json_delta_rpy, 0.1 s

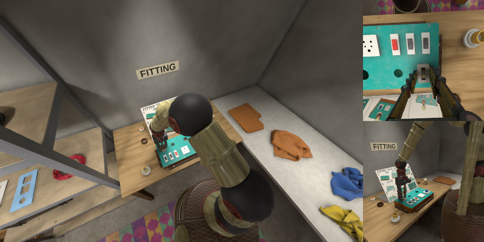R 439 295 71, 0 0 -100, -35 94 0, 33. Base. Camera 47 187 914, 59 -5 -80, -8 -100 0

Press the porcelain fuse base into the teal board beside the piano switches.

{"arm": {"grip": 0.36}}
